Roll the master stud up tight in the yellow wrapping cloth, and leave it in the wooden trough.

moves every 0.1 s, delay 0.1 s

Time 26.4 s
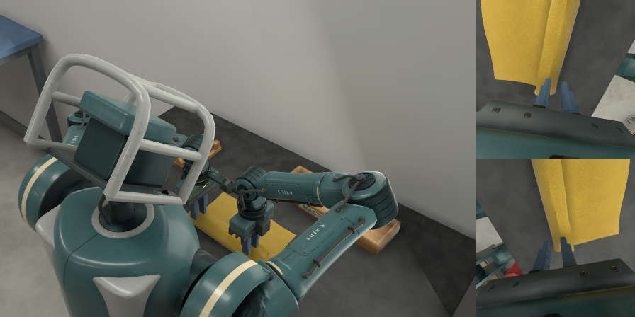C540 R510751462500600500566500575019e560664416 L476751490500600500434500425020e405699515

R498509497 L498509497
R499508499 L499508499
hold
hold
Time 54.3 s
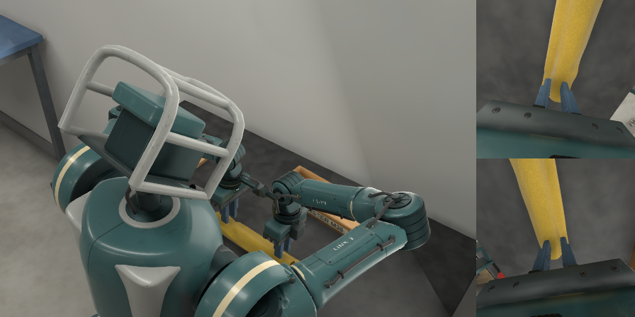C540 R532753463499600500566500575020e573669409 L498753492500600500433500425020e430701524

L502500503
R501504501 L499496499
L493494492
L487494486
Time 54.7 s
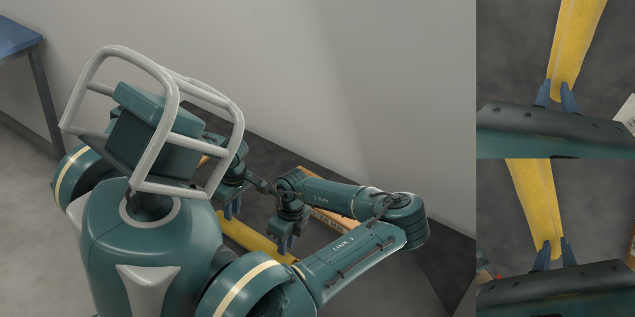C540 R533753465499600500566500575020e573669409 L498752492500600500433500425020e430700525

L484498483
L485502484
L490506489
L496509495
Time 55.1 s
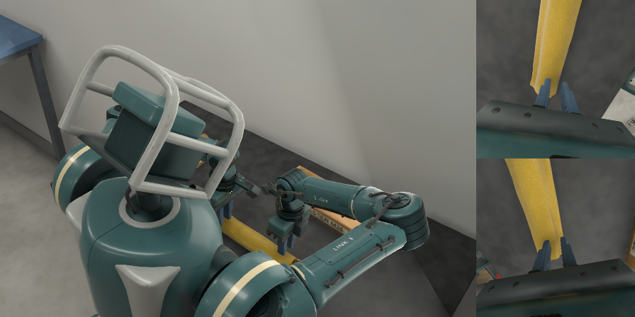C540 R533753465499600500566500575020e573669409 L492752485500600500433500425020e427701524

R500500499 L499507499
R498496497 L500503500
R493494492
R487494486
